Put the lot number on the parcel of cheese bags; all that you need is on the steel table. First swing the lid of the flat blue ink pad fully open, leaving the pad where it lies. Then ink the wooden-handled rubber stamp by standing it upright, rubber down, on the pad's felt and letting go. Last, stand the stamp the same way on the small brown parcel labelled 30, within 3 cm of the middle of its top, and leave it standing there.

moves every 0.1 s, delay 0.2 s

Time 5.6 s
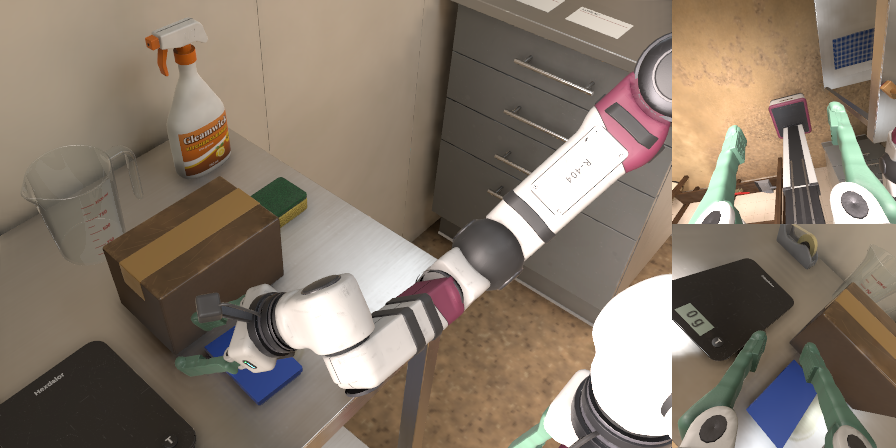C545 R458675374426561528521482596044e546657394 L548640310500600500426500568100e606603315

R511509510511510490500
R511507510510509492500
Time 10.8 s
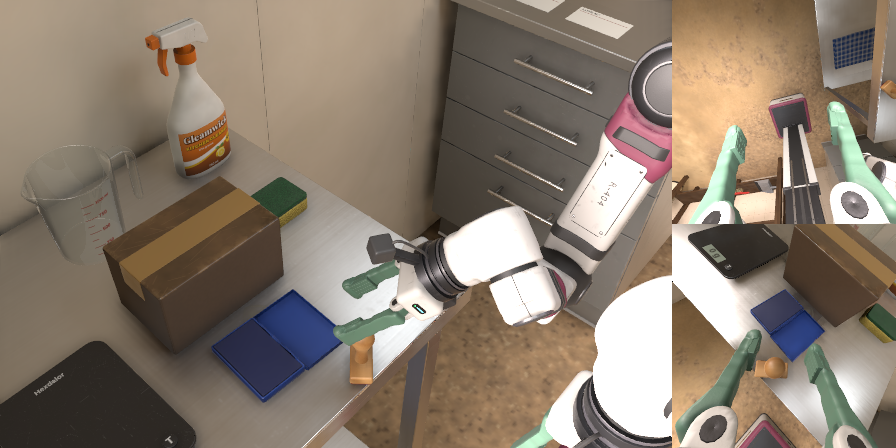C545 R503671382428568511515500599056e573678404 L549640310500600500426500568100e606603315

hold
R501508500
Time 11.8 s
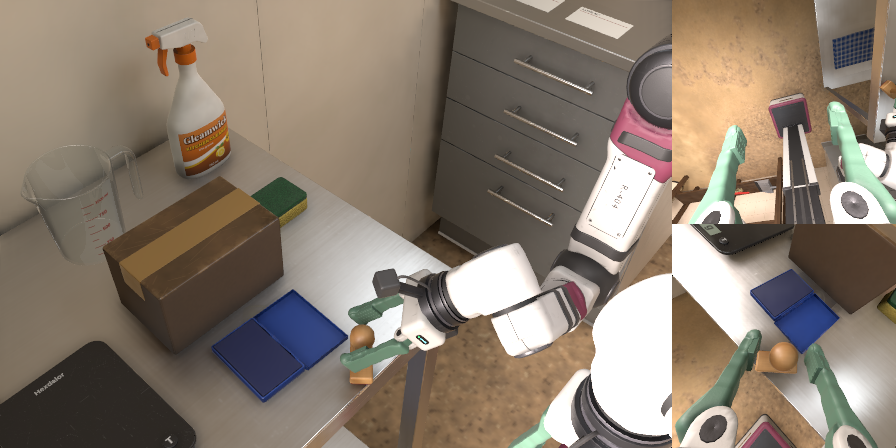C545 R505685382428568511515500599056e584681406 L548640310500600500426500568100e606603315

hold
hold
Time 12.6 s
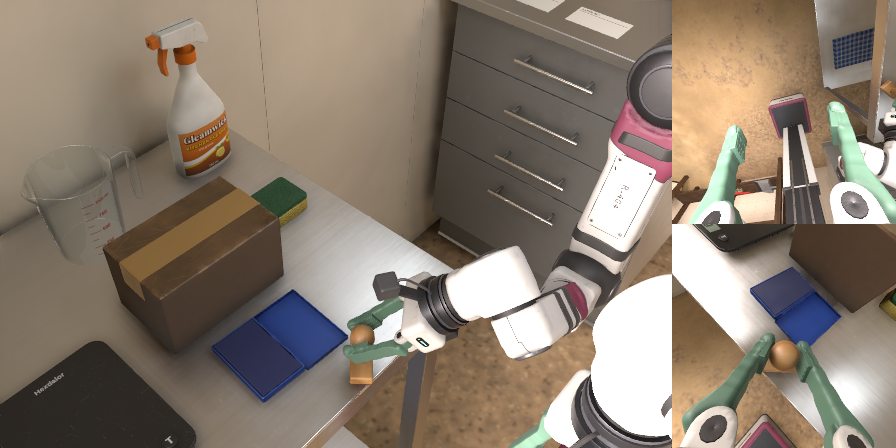C545 R505685382428569511515500599024e584681406 L548640310500600500426500568100e606603315

R468481500500489500500
R457488500500486500500
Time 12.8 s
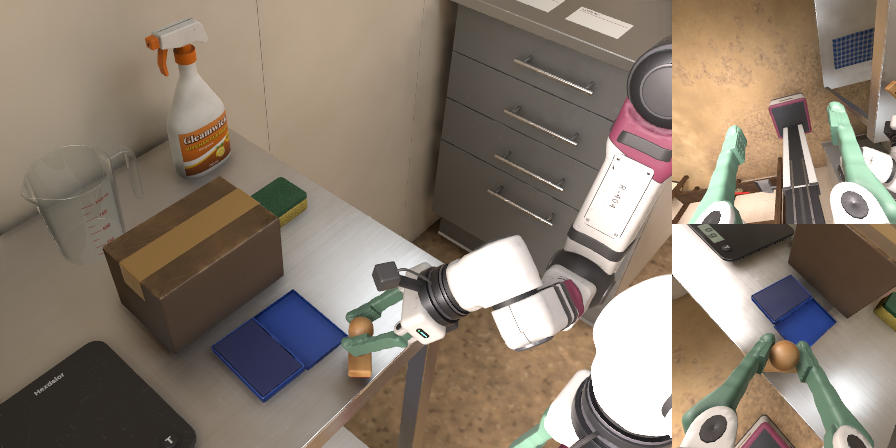C545 R504680382427568509513500599024e582680405 L549640310500600500426500568100e606603315

R451496500499483500500
R452499501499483500500
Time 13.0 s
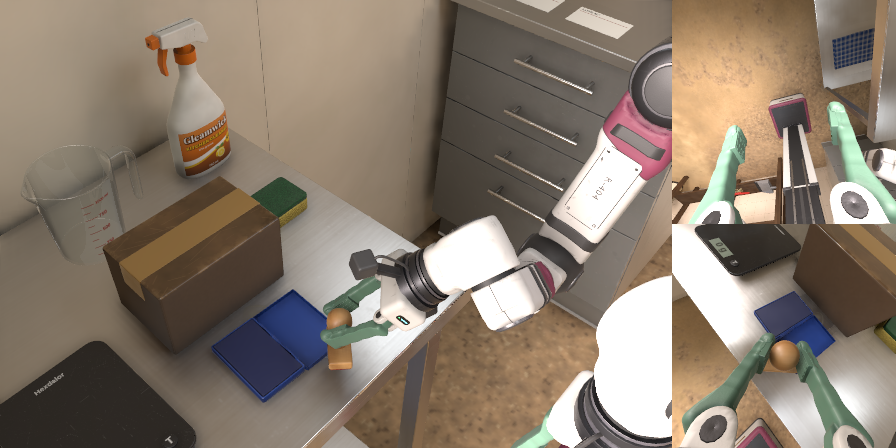C545 R496676382427568503504499600024e572678410 L549640310500600500426500568100e606603315

R457499501499484500500
R468499500499487501500
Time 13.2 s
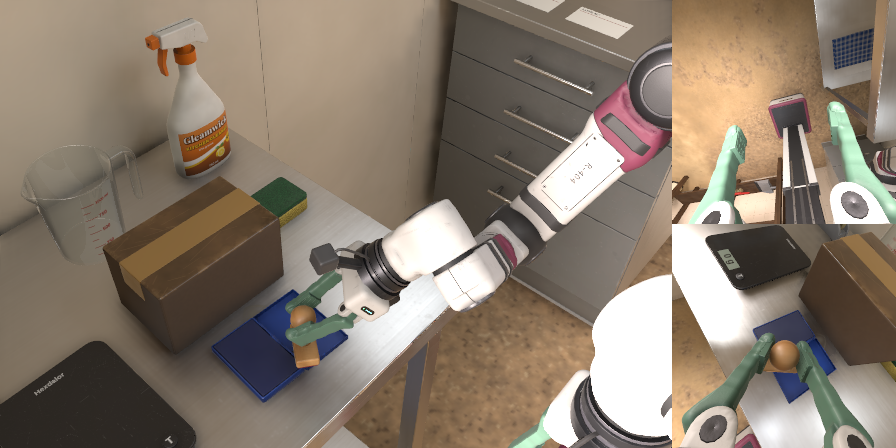C545 R484676382427569494491500600024e562674419 L548640310500600500426500568100e606603315

R480499499499492501500
R490499500500496501500
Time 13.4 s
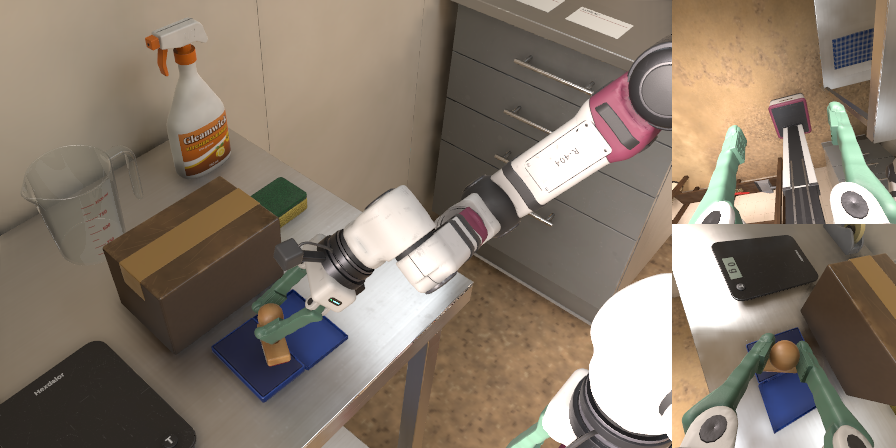C545 R475676382429569486480500598024e554668427 L548640310500600500426500568100e606603315

hold
hold
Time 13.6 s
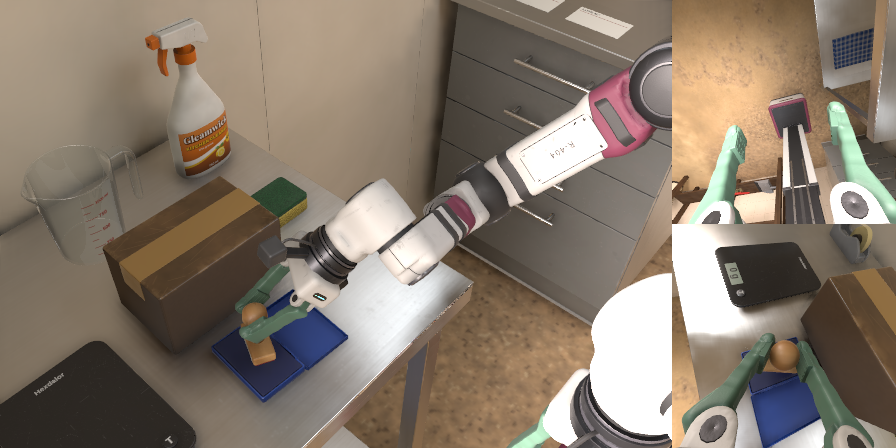C545 R472676382429568482475500597024e551665430 L548640310500600500426500568100e606603315

hold
hold
R500506500
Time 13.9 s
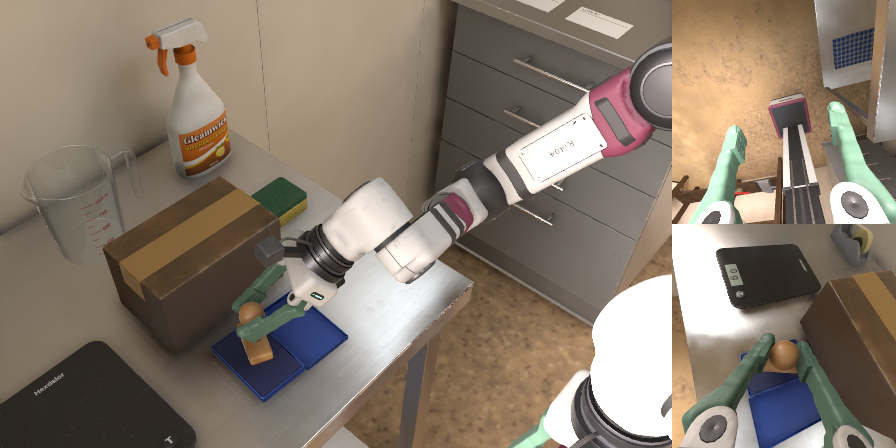C545 R471676382429568482475500597024e550665431 L548640310500600500426500568100e606603315

R500511500
R501512501
R501512501
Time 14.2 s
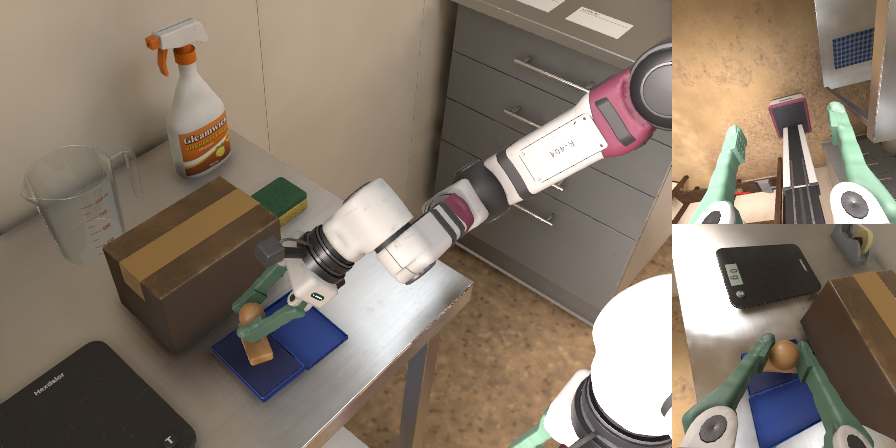C545 R471677382429568482475500597024e551665430 L548640310500600500426500568100e606603315

R500509501
R500506500
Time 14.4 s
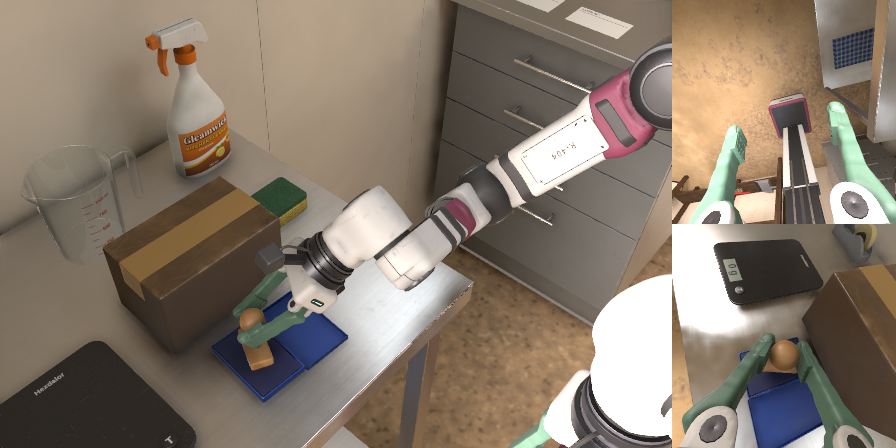C545 R471679382429568482475500597024e552666430 L548640310500600500426500568100e606603315

hold
R501503500500500499532
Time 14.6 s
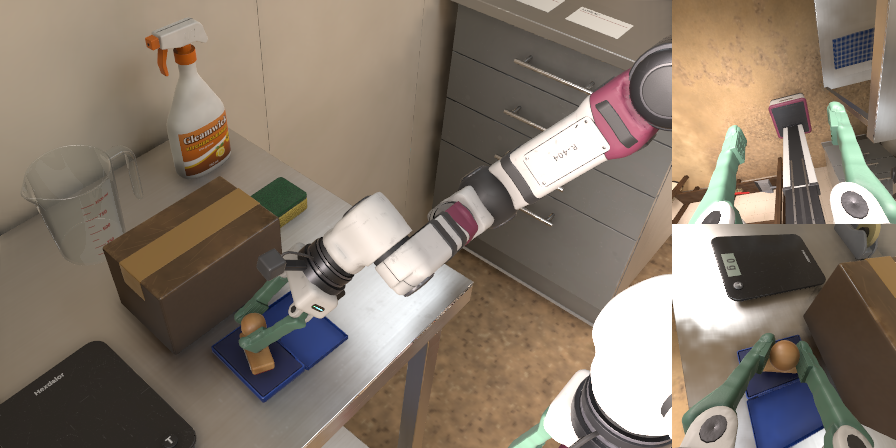C545 R471682383429568482475500597024e553667430 L548640310500600500426500568100e606603315

hold
hold
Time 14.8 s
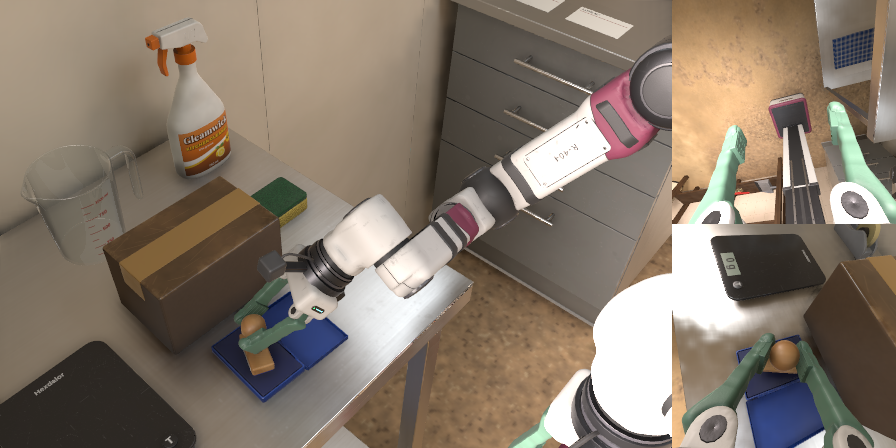C545 R471682383429568482475500597024e553667430 L549639310500600500426500568100e606603315

hold
hold
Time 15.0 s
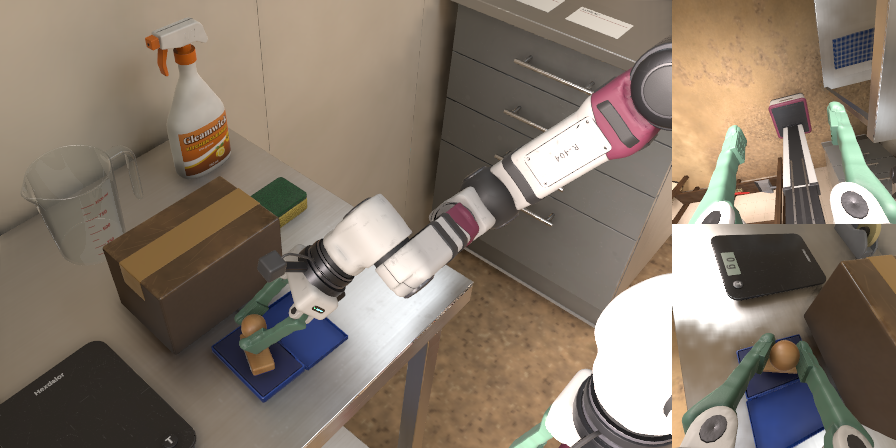C545 R471682382429568482475500597024e553667430 L549639310500600500426500568100e606603315

hold
hold
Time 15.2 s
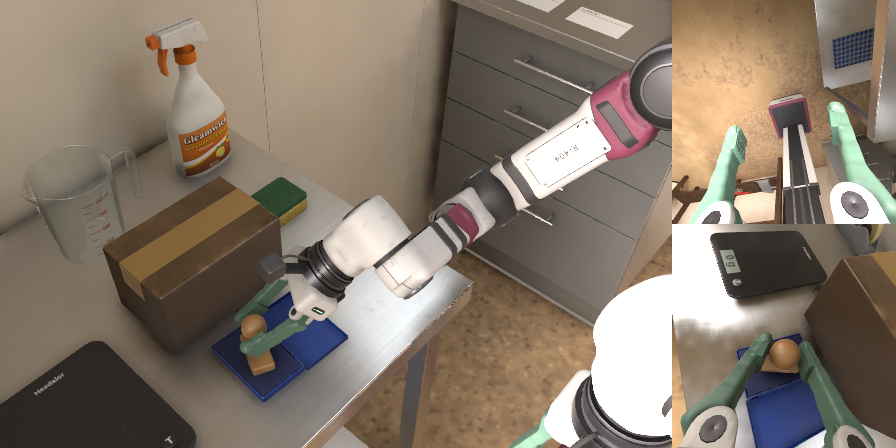C545 R471683383429568482475500597034e553667430 L548640310500600500426500568100e606603315

hold
hold
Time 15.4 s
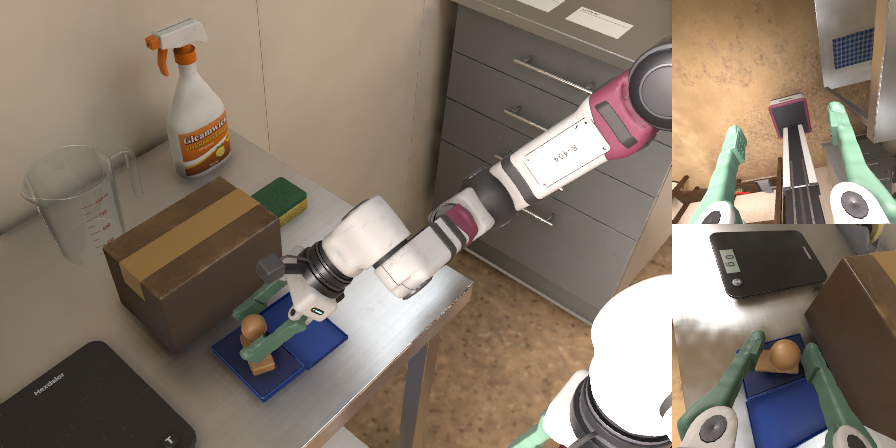C545 R471683383429568482475500597052e553667430 L548640310500600500426500568100e606603315

hold
R500498500500500500464
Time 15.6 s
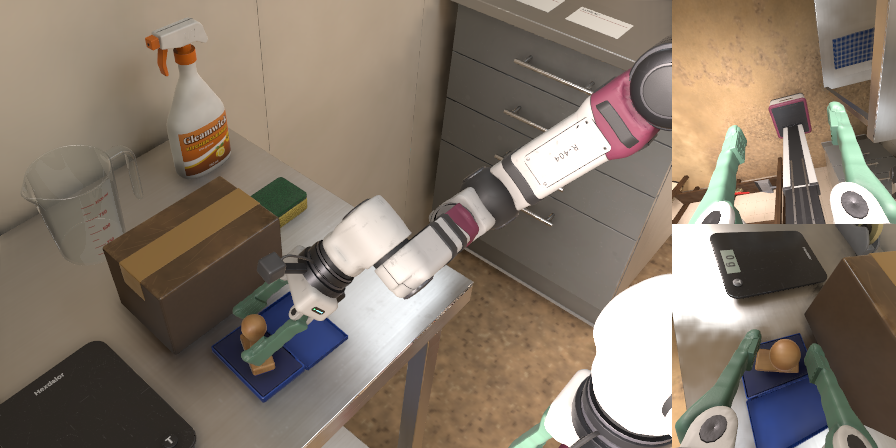C545 R471683383429568482475500597056e553667430 L549640310500600500426500568100e606603315

R500497500
R500497500
hold
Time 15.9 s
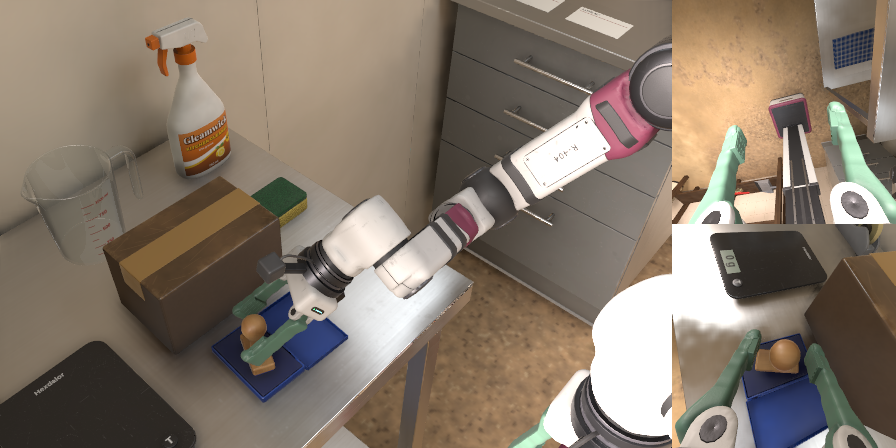C545 R471683383429568482475500597056e553667430 L548640310500600500426500568100e606603315

hold
hold
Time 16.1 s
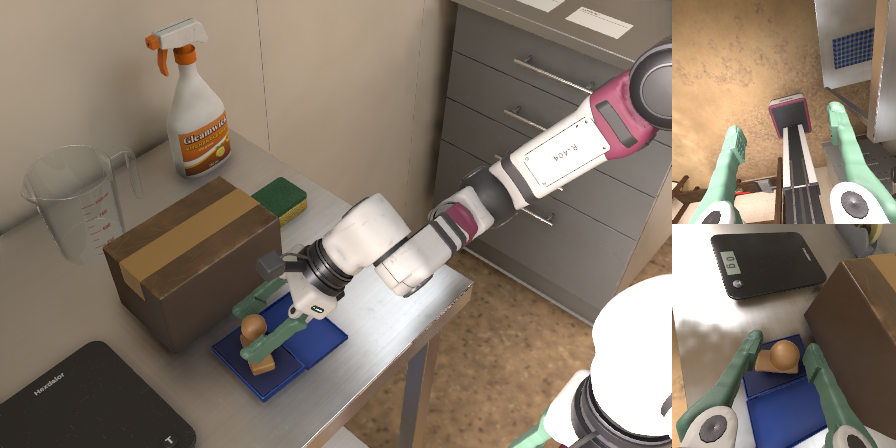C545 R471682383429568482475500597048e553667430 L548640310500600500426500568100e606603315

hold
hold
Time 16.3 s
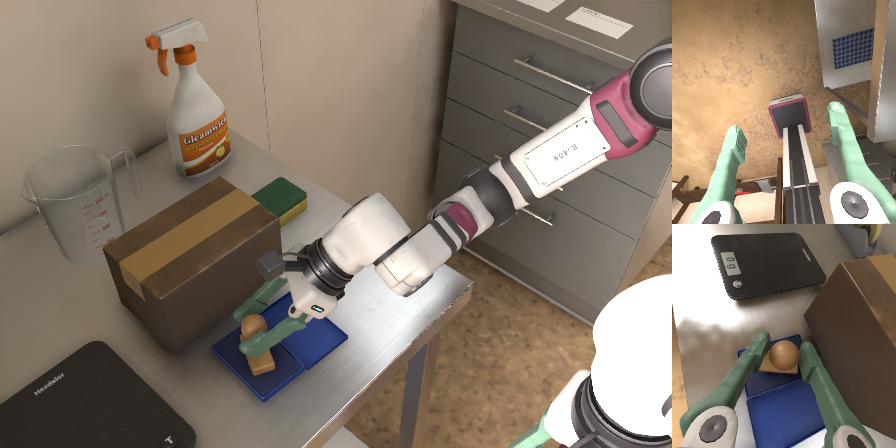C545 R471682383429568482475500597031e553667430 L548640310500600500426500568100e606603315

hold
R500490500
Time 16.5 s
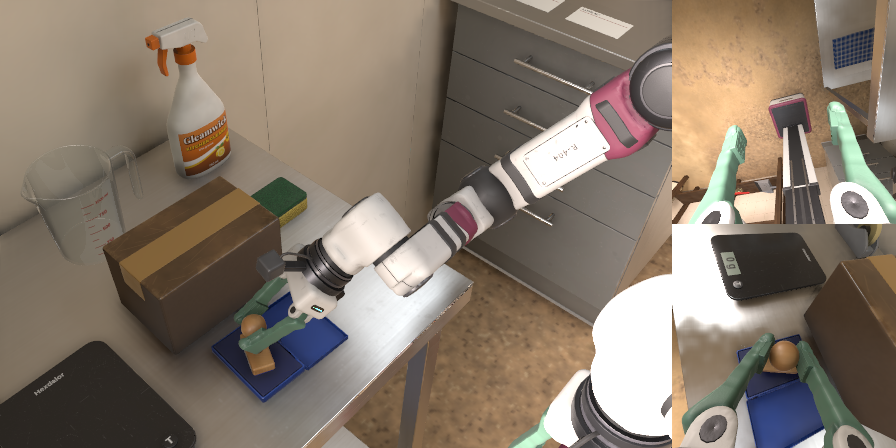C545 R471682383429568482475500597025e553667430 L548640310500600500426500568100e606603315

R500478500
R500465501
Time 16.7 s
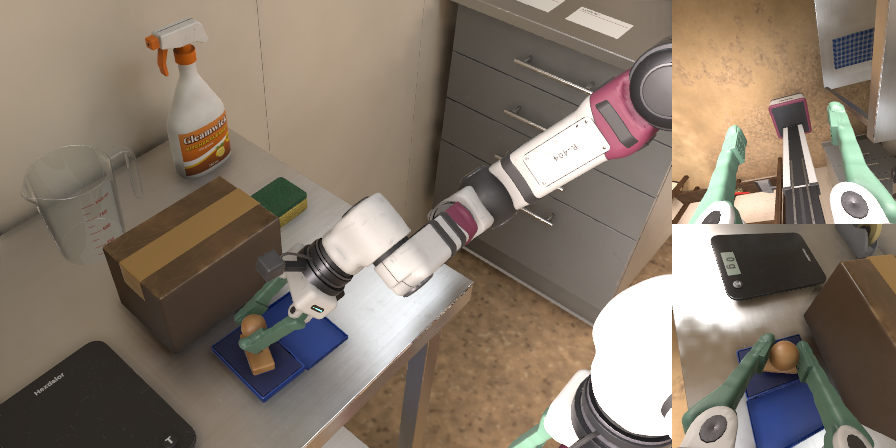C545 R471682383429568482475500597024e553667430 L548640310500600500426500568100e606603315

R499455502
R496450506500501500500
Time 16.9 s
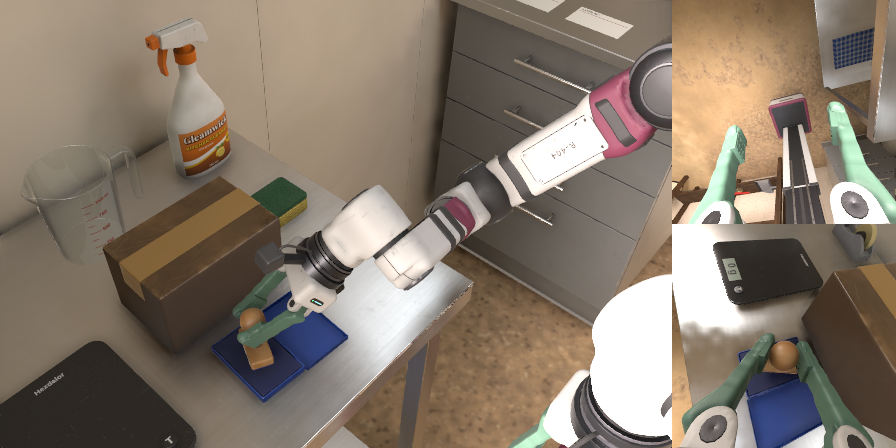C545 R471677383429568481475500597024e551665431 L548640310500600500426500568100e606603315

R492450512500503500500
R485456521500506500500
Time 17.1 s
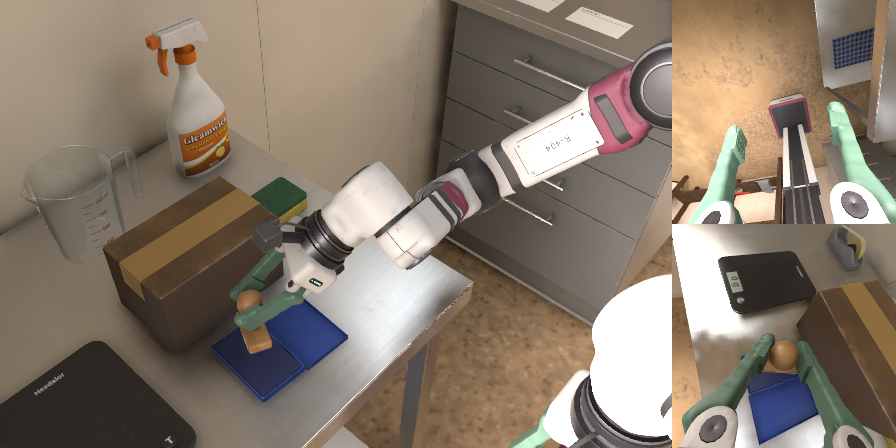C545 R471668383429568481475500597024e546660432 L548640310500600500426500568100e606603315

R479464530500508500500
R473476537500510500500
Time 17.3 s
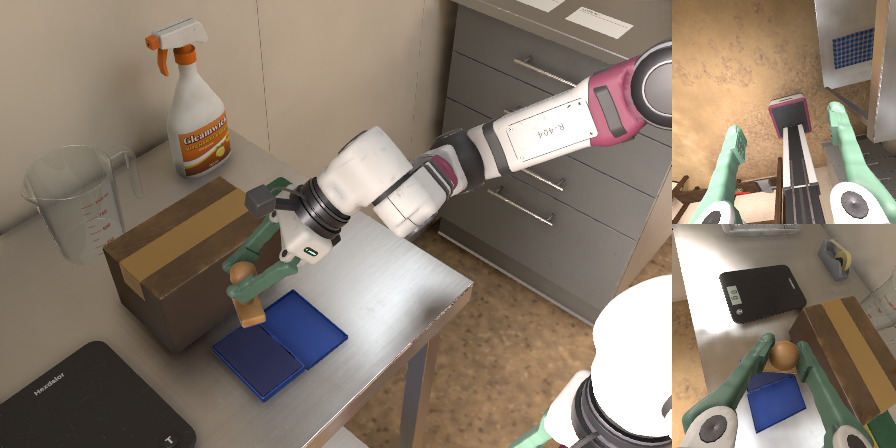C545 R469657385429568483477500597024e540652436 L549640310500600500426500568100e606603315

R470487541500511500500
R471498541500510501500
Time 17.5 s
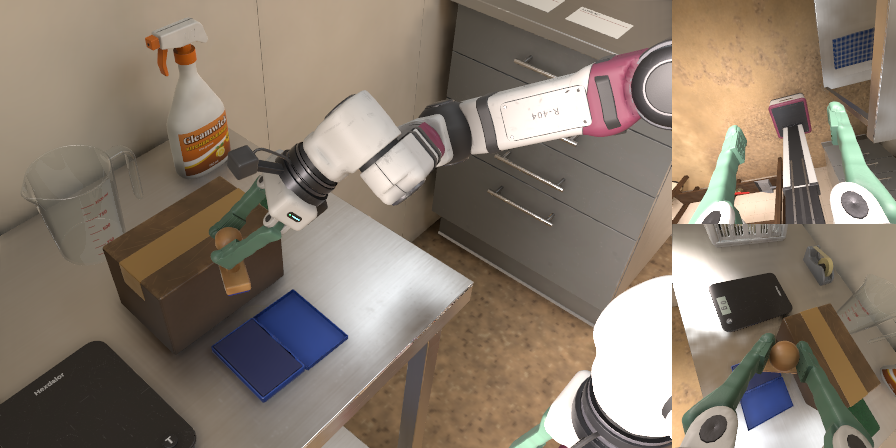C545 R465649392428568487483500598024e536643440 L548640310500600500426500568100e606603315

R474506538500508501500
R480509529
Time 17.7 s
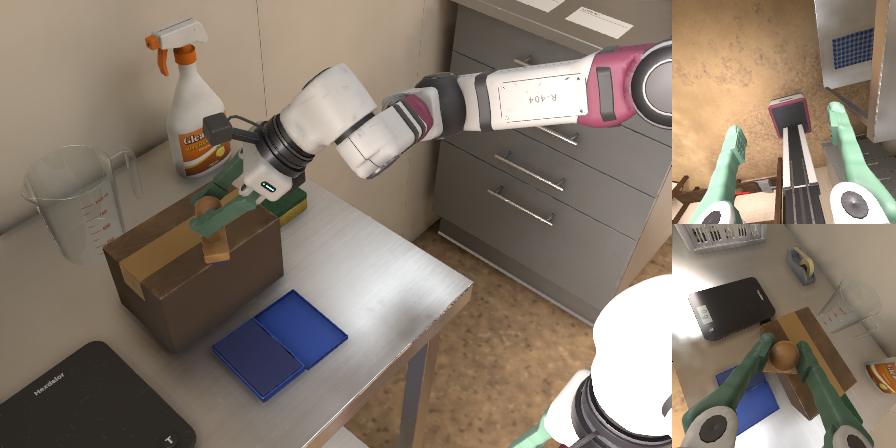C545 R458645401428569493491500600024e535637445 L548640310500600500426500568100e606603315

R487508518500502501500
R494505509
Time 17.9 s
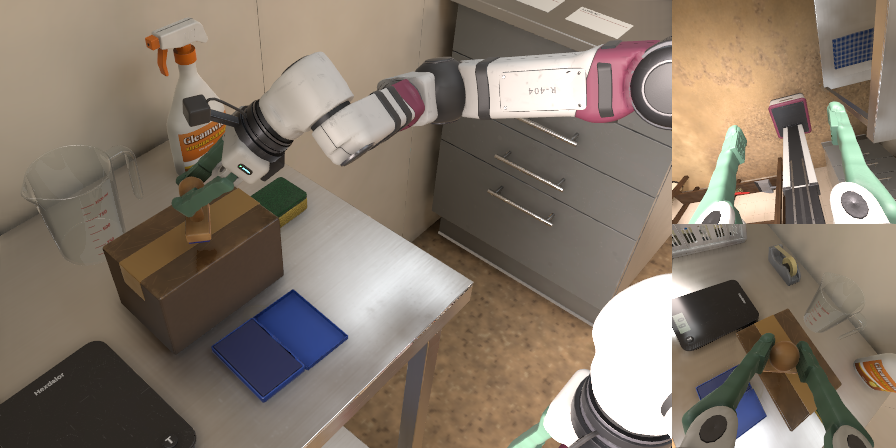C545 R452647409427568498497501600024e535634448 L548640310500600500426500568100e606603315

hold
R501500499501500500500
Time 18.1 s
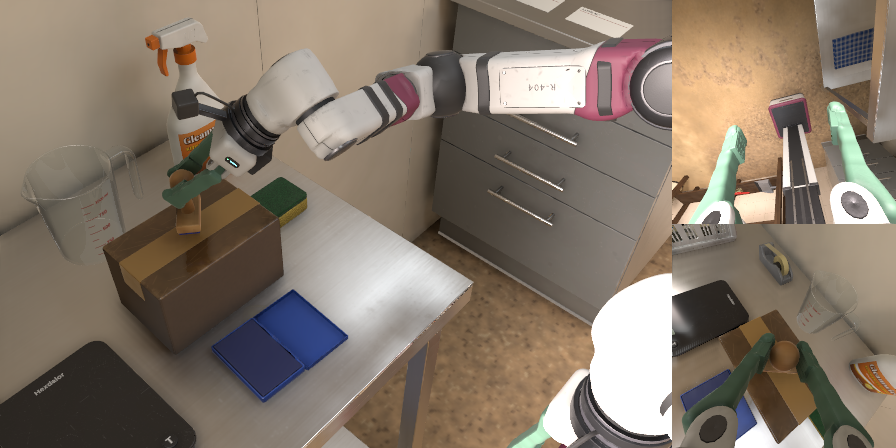C545 R449648414427568499499501600024e535633449 L548640310500600500426500568100e606603315

R501500499
hold
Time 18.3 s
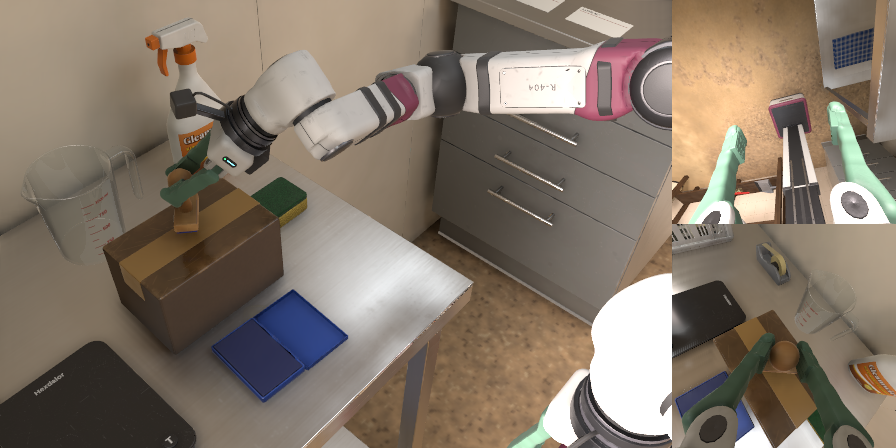C545 R448649415427568499499501600024e536633449 L548640310500600500426500568100e606603315

R500501500
R501505500
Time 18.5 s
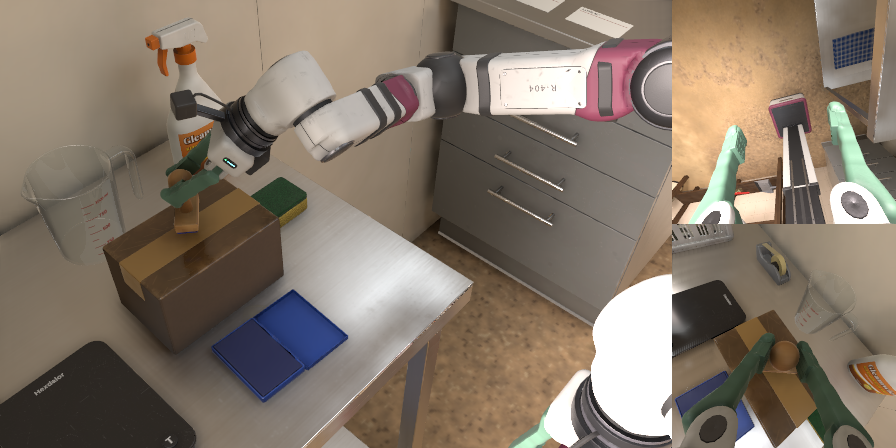C545 R448649414427568499499500600024e535633449 L548640310500600500426500568100e606603315

R502510499
R503513498
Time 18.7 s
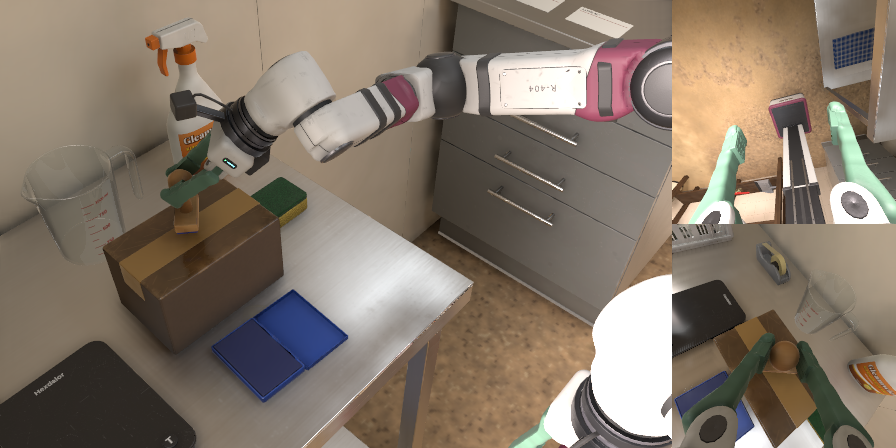C545 R448649414427568500499500600024e535634449 L548640310500600500426500568100e606603315

R502512498
R501509499
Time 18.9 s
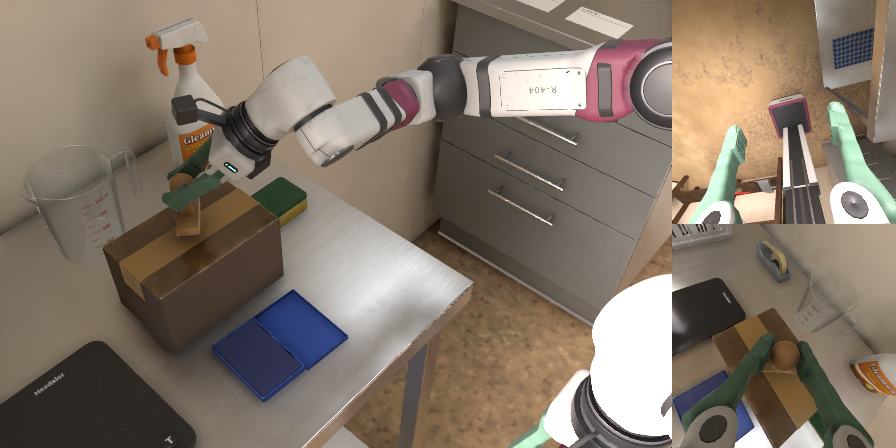C545 R449651414427568499499500600024e536635449 L548640310500600500426500568100e606603315

R501506500
R501503500
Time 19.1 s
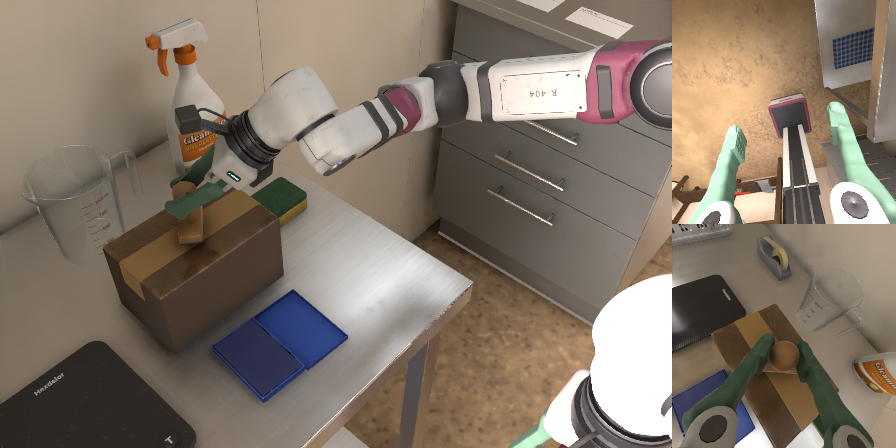C545 R449654414427568499499500600024e537637448 L548640310500600500426500568100e606603315

R501503500500500499532
hold
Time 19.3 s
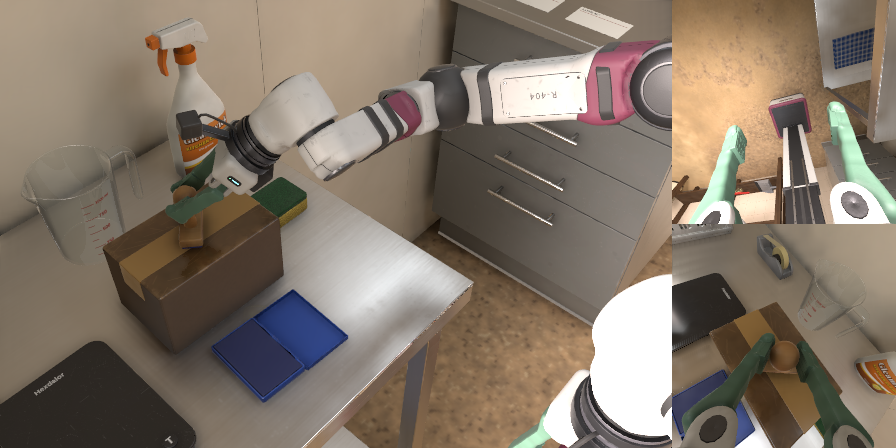C545 R449655414426568499499500600024e537638448 L548640310500600500426500568100e606603315

R500502500
hold
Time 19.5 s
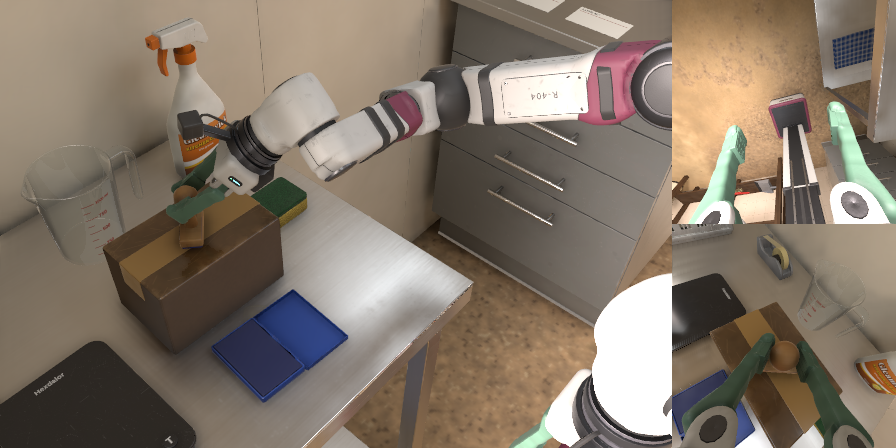C545 R449655414426568499499500600024e537638448 L549639310500600500426500568100e606603315

hold
hold
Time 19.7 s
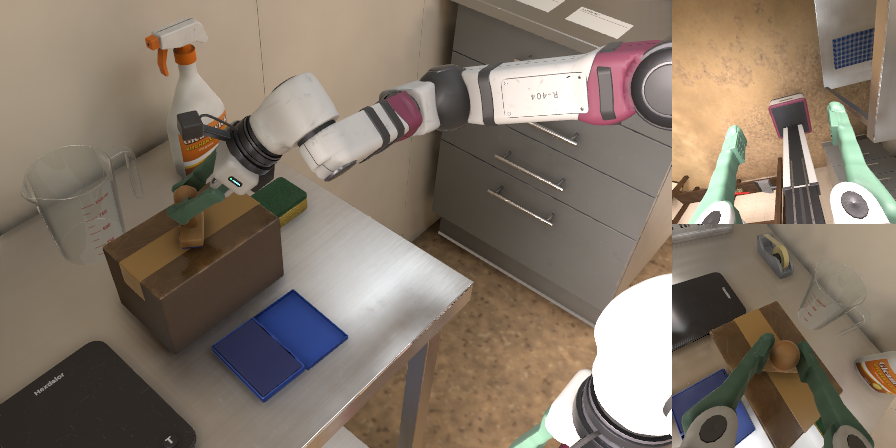C545 R449655414427568499499500600028e537638448 L549640310500600500426500568100e606603315

hold
hold
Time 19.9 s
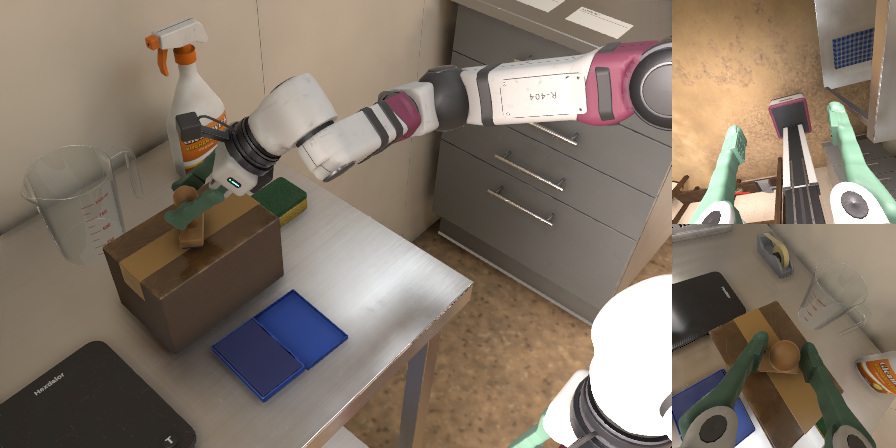C545 R449656414427568499499500600044e537638448 L548640310500600500426500568100e606603315

hold
hold
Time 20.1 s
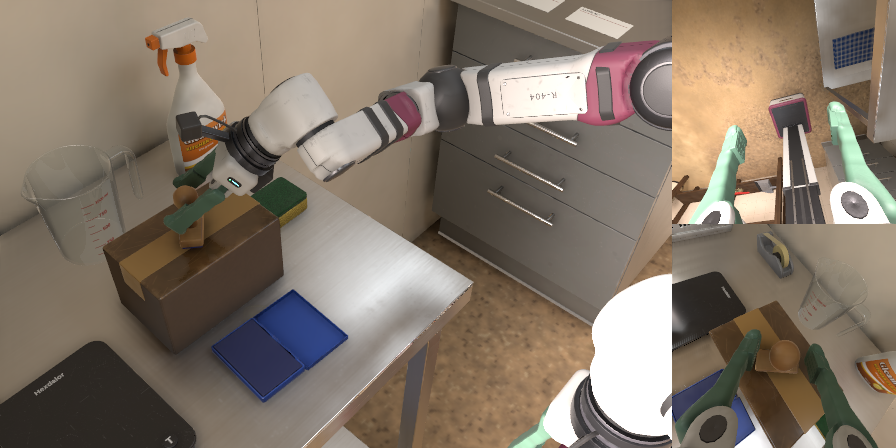C545 R449656414427568499499500600056e537638448 L548640310500600500426500568100e606603315

R504491500500500500524
R509480501
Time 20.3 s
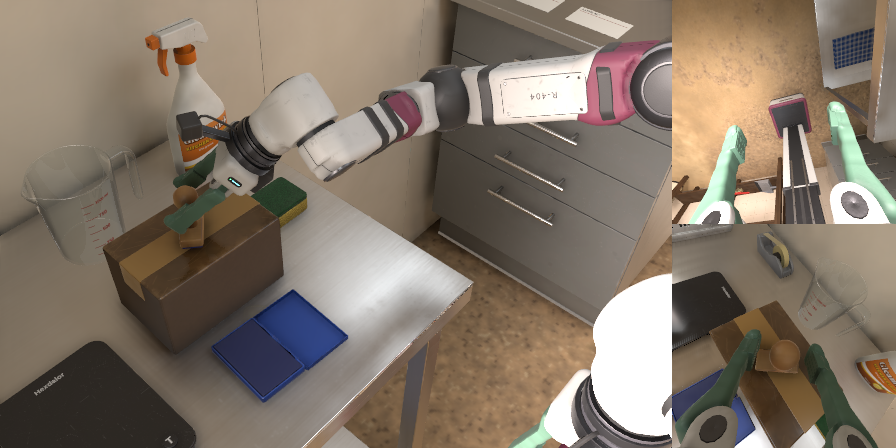C545 R449656414427568499499500600056e537638448 L548640310500600500426500568100e606603315

R514467501
R517458501
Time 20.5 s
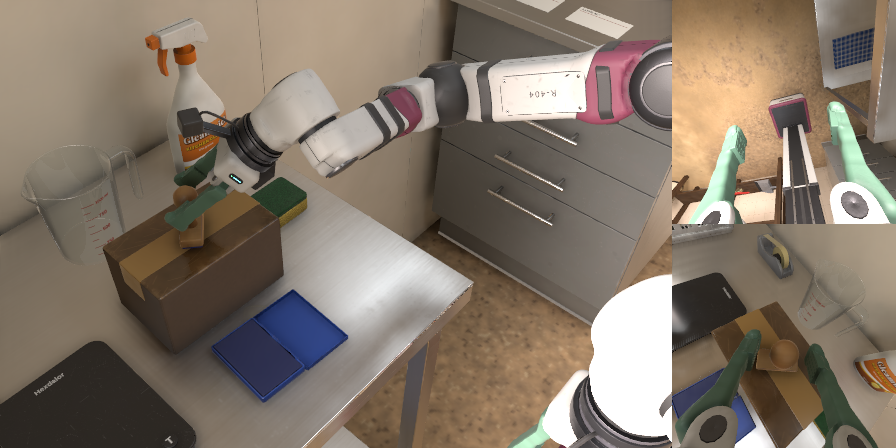C545 R450653414427568499499500600056e537637449 L548640310500600500426500568100e606603315

R519455501
R518457500
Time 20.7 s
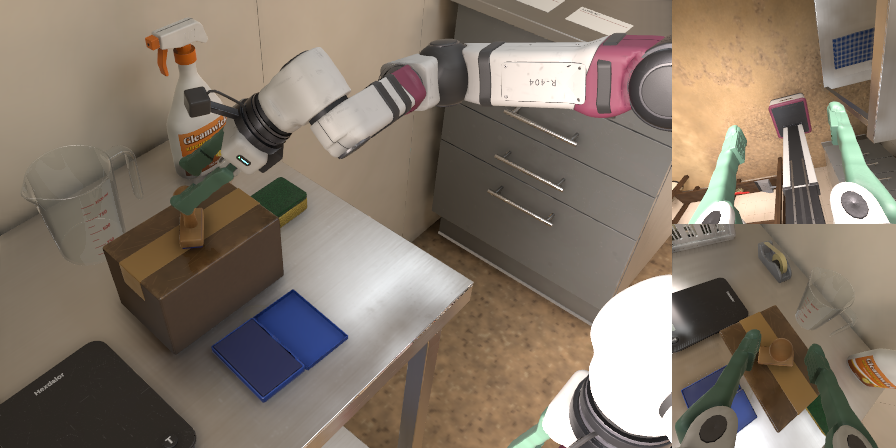C545 R453645414427568499499500600059e537631453 L548640310500600500426500568100e606603315

R514466500
R509478500
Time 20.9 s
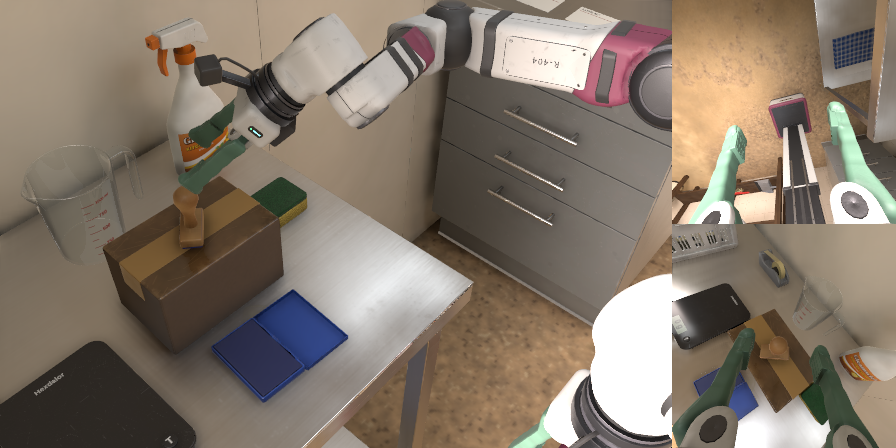C545 R458635414427568500499500600074e537620457 L549640310500600500426500568100e606603315

R505489499e508460503
Re505479501
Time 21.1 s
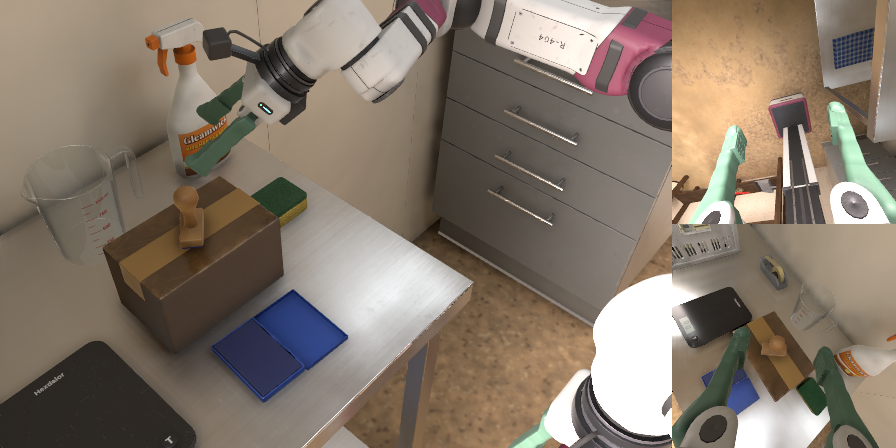C545 R460629414427568500499500600080e539607461 L549640310500600500426500568100e606603315

hold
hold
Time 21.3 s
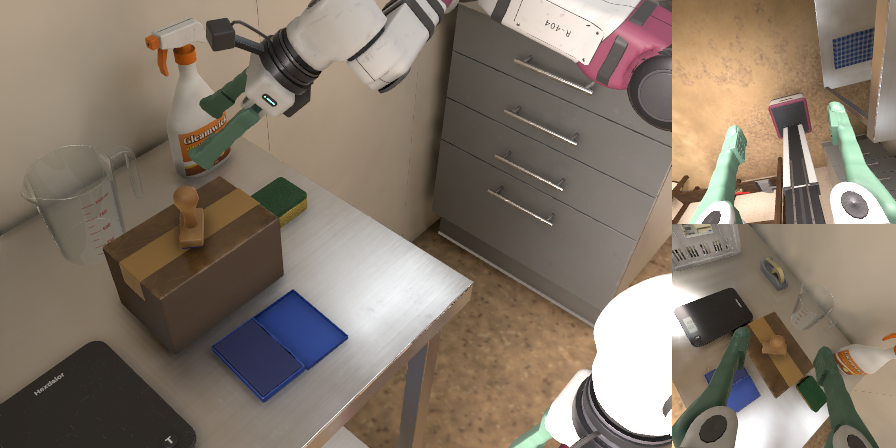C545 R461627414427568500499500600080e541598462 L549640310500600500426500568100e606603315

hold
hold
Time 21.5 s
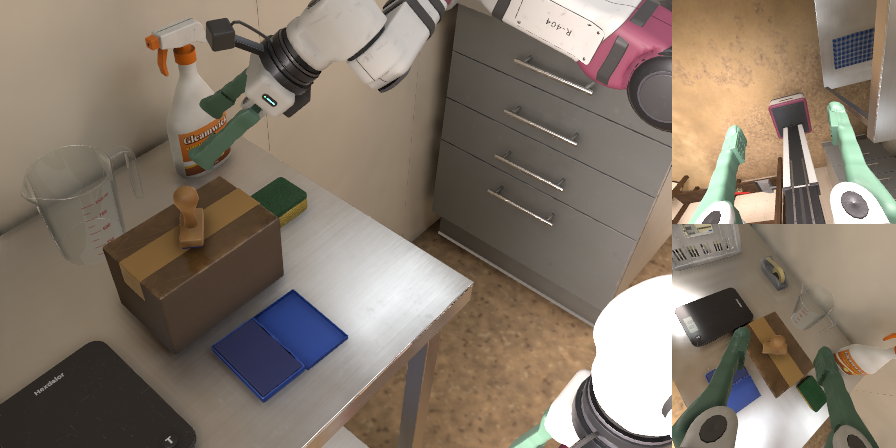C545 R461627414427568499499500600080e541597462 L549640310500600500426500568100e606603315

hold
hold
